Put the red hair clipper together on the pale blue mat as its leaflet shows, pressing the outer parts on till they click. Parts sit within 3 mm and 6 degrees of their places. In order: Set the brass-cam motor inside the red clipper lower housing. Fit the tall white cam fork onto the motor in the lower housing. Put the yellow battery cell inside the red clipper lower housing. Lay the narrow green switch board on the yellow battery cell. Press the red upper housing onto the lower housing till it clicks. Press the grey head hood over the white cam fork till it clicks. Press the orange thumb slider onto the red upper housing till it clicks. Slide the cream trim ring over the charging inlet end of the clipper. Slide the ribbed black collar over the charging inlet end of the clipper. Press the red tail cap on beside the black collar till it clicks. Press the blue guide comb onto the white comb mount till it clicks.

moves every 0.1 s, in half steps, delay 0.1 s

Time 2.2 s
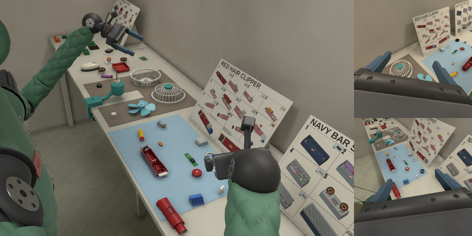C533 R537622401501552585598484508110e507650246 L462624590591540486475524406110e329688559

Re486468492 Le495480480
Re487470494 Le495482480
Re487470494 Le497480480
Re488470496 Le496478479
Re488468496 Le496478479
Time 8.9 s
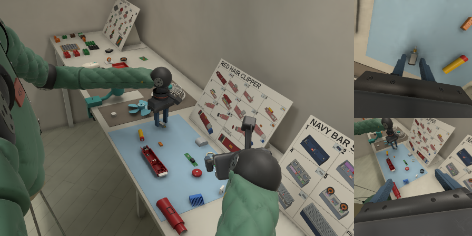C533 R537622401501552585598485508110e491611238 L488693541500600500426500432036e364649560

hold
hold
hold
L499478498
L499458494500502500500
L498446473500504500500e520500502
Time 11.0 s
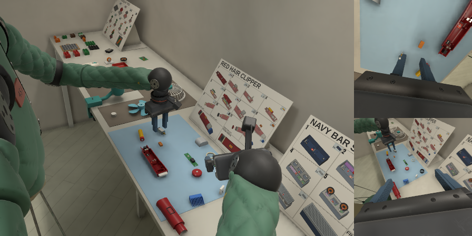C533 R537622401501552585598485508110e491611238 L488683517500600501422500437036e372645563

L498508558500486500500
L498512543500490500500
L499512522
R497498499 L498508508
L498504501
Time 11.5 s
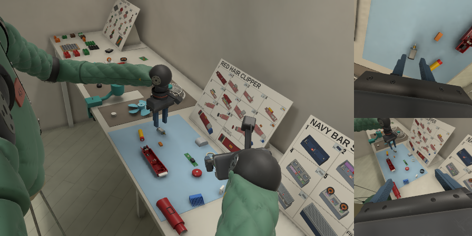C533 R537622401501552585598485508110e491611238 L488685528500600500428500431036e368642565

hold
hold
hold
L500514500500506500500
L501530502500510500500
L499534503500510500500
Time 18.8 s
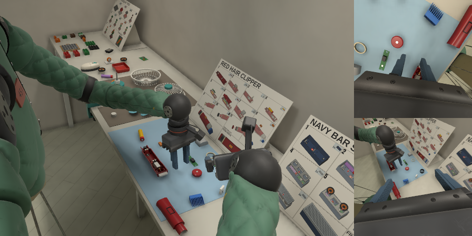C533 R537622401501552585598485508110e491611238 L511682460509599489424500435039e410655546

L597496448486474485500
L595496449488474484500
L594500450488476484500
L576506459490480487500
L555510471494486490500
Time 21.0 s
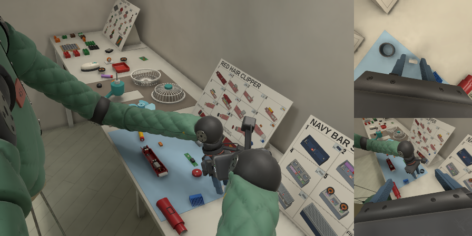C533 R537622401501552585598485508110e491611238 L544691442528594481443500418030e427666523

hold
hold
L496498500500500500495
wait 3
L498478501
L495458503499502498500
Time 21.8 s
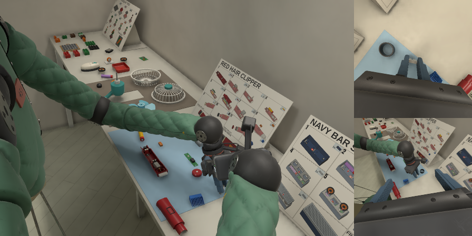C533 R537622401501552585598485508110e491611238 L544691442528594481443500418021e426666523

L476446510499506498500
L450450521500512500500
L424464532500520500500
L407484540500524500500e437490555
L399498542500526500500e425492557
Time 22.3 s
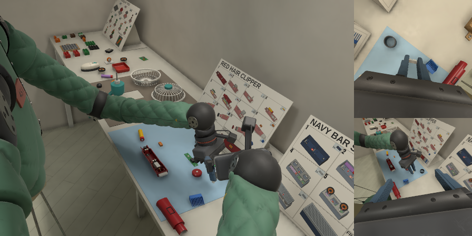C533 R537622401501552585598485508110e491611238 L535681446527594478437500422021e422663531

L398500543501526502500e423486558
L399498542501526502500
L398498543499526503500
L401500541498526501500
L404502542500526500500
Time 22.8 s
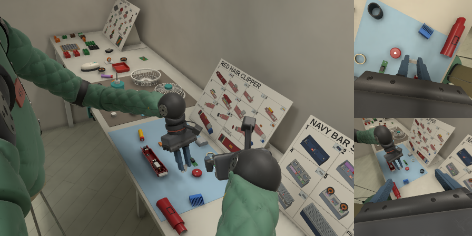C533 R537622401501552585598485508110e491611238 L509680456521594473421501439021e401659546

L421506532500520500500
L442512524498516501500
L466514514
L485514507501504502500
L495508503
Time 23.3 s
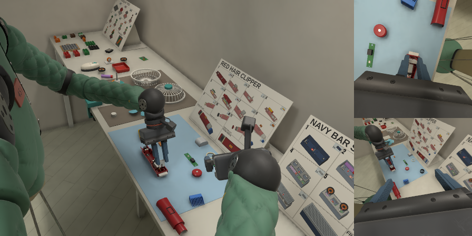C533 R537622401501552585598485508110e491611238 L492683464517594469412500453021e384652556

L498502501
hold
hold
hold
L498502501
L498506501
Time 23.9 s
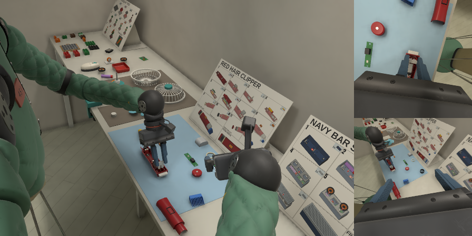C533 R537622401501552585598485508110e491611238 L491684464516594470412500453021e384652556

L497510499499498498500
L497510499
L497508499
L498508501
L498510501
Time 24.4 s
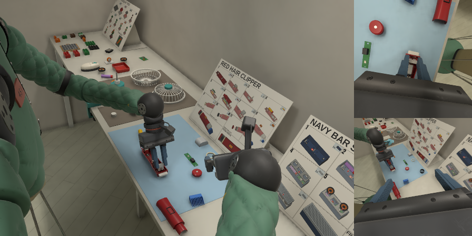C533 R537622401501552585598485508110e491611238 L491687464517594470412500452021e383653556

L498510501
L498508501
L498508501500500500510
hold
hold
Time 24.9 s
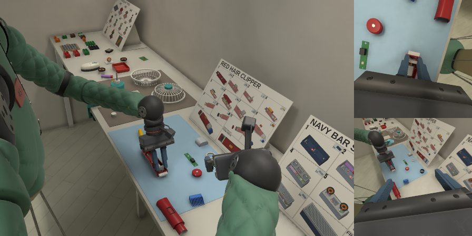C533 R537622401501552585598485508110e491611238 L492690464517594470412500452021e382654555

hold
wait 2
L494482506
L489464516500502500503
L480456540505504501500
L470462565509508504500
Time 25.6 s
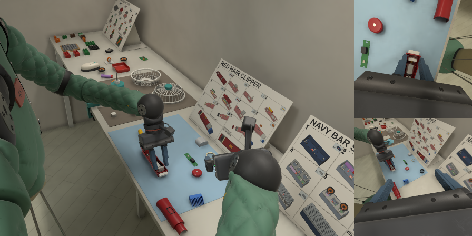C533 R537622401501552585598485508110e491611238 L491687465516594470412500452031e382652557

L462476588513510506500
L457490599515512510500
L456498601517514508500
L458498600519514507500
L457498603519514507500
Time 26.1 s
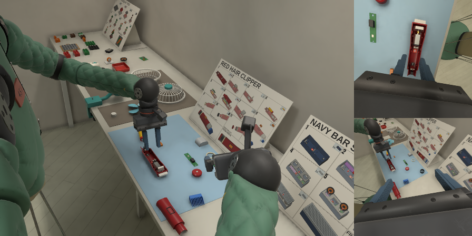C533 R537622401501552585598485508110e491611238 L482682486509598480408500461034e373638568

L456498601519514507500
L458500600518514506500
L460502597518514506500
L466508579515510505500
L474514558511508503500
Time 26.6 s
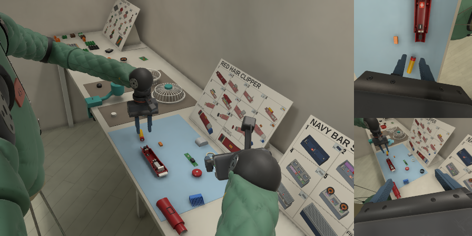C533 R537622401501552585598485508110e491611238 L472682512502600495404500473034e361623576

L486516532
L492514514503502501500
hold
hold
hold
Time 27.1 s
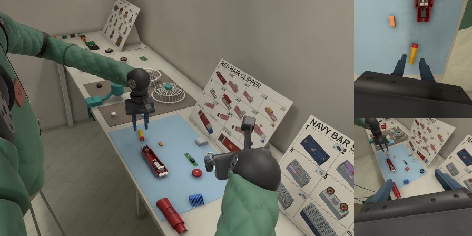C533 R537622401501552585598485508110e491611238 L468686520500600500403500476034e356619577

hold
hold
hold
L499498498
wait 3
L497516499
L499532498
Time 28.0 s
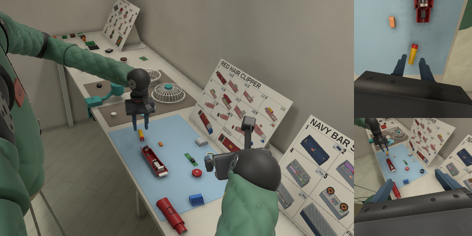C533 R537622401501552585598485508110e491611238 L468686520500600500403500476034e356619577

L499538498
L498526501
L498512501
hold
hold
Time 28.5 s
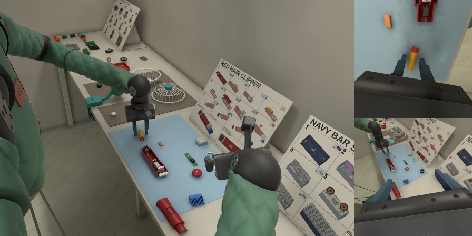C533 R537622401501552585598485508110e491611238 L468693520500600500403500476034e356622576

L498498501500500500478
hold
hold
hold
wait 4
L497476499
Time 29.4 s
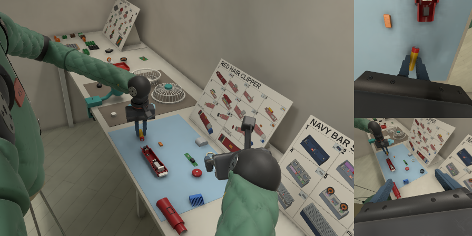C533 R537622401501552585598485508110e491611238 L469693520500600500403500476017e357622576

L500456496
L508442474502496499500
L514446447500490500500
L526466419500482500500
L531486401500478500500
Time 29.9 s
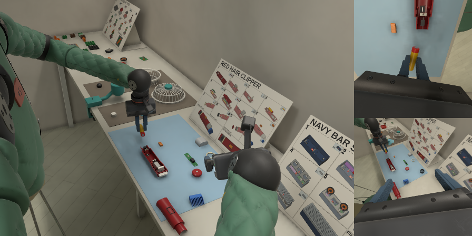C533 R536622401501552585598485508110e491611238 L470684515500600500404500473017e360622576

L533496393500478500500
L532498394499480498500
L528504411499482498500
L521508434500486500500e552554459
L511512460498492501500e531538470
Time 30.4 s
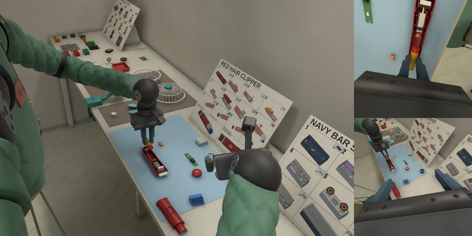C533 R537622401501552585598485508110e491611238 L479683490501600500410501456017e379639567

L503512482
L498508497499498498500
hold
hold
hold
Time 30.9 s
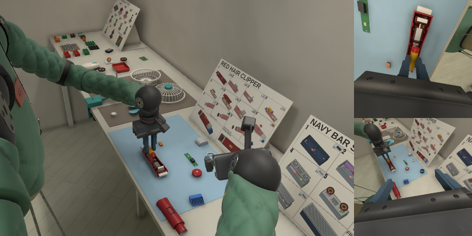C533 R537622401501552585598485508110e491611238 L480685484501600499412500452017e382644563

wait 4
L497500502
L498504504
L499508503
L498510501501502502500
L498510501
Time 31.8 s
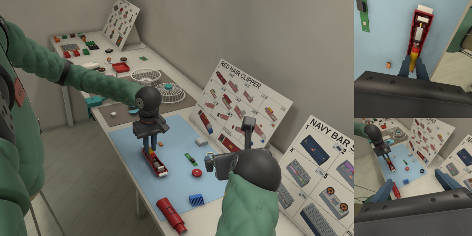C533 R537622401501552585598485508110e491611238 L480686485500600500412500452017e382644563

L498510501
L498510501
L498508501
L498508501
L498510501
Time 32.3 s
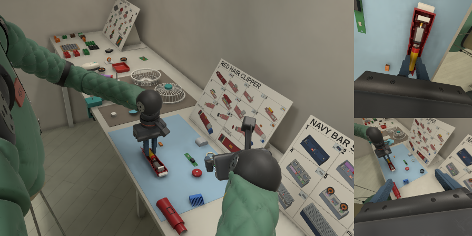C533 R537622401501552585598485508110e491611238 L481689485500600500412500453017e382645562

L497508499499500498510
L497502499499500498505
hold
hold
hold
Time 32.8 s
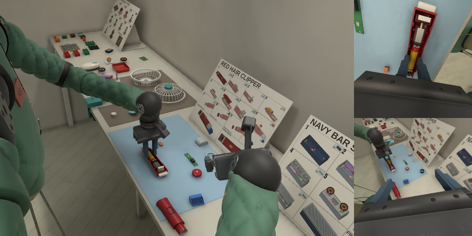C533 R537622401501552585598485508110e491611238 L481691485500600500412500453022e381646562

hold
L498478501
L504460502500500500506
L532452502493500497500
L565458503486500492500
L592472505479500489500
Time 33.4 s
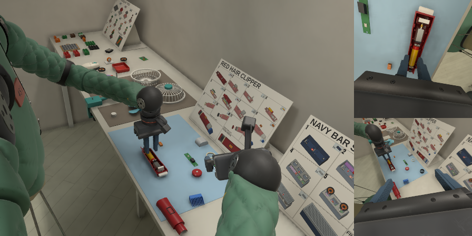C533 R537622401501552585598485508110e491611238 L483685485501600498412500453028e384644563

L604490505476500487500
L610498503476500487500
L607502503477502486500
L584508500481502488500
L564514498485500490500e530524472
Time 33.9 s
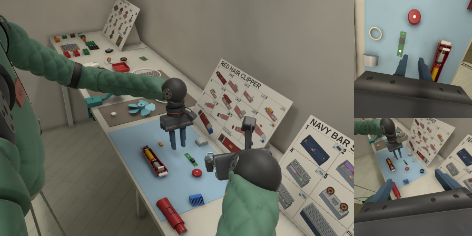C533 R537622401501552585598485508110e491611238 L509682486510597479411499454028e394646559

L536514497
L516514495498500497500
hold
L497502499499500498500
hold
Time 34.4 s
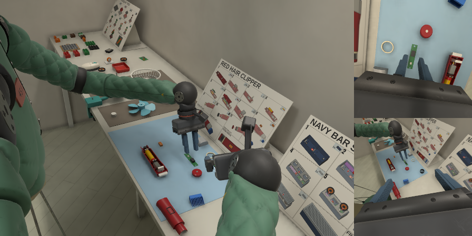C533 R537622401501552585598485508110e491611238 L519686485515595472411500454028e398650555

hold
L501510497
L503522493
L504532491
L502530492
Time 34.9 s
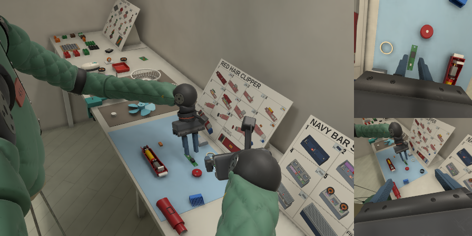C533 R537622401501552585598485508110e491611238 L519689484515595472411500454028e398651554

L502524492
L501516495
hold
L497502499
hold
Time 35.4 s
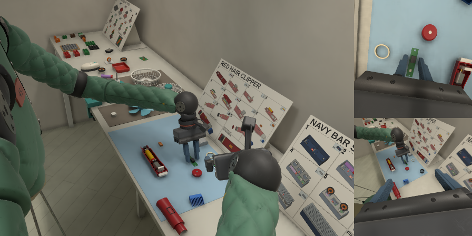C533 R537622401501552585598485508110e491611238 L520694482515595472411500454028e398653552

L498498501500500500480
hold
hold
hold
hold
hold
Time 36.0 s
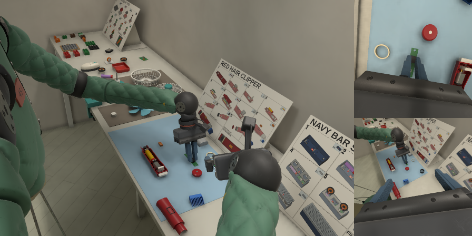C533 R537622401501552585598485508110e491611238 L520695482515595472411500454011e399653552

hold
L496498500
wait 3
L498476501
L494454501
L471440502
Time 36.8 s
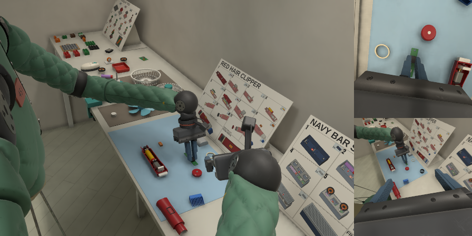C533 R537622401501552585598485508110e491611238 L520692482515595472411500454011e399653552

L442446500
L411466500
L392484500
L385496500e410490525
L390498499
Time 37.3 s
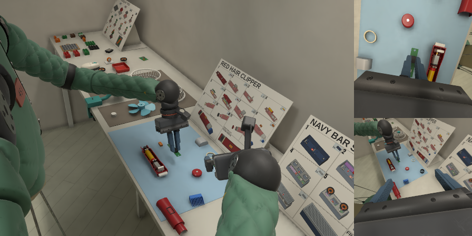C533 R536622401501552585598485508110e491611238 L501683482515595472411501454011e387648559

L406504499
L426508501
L453514500
L478514502
L491508501
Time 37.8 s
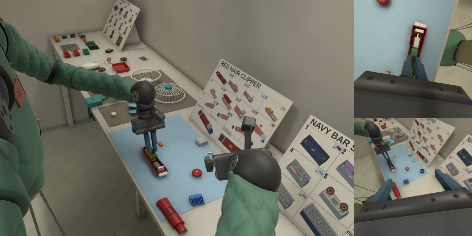C533 R537622401501552585598485508110e491611238 L482685482515595472411500454011e368644564

hold
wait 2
L498500501
L498504501
L498508501500502500500
L497508499
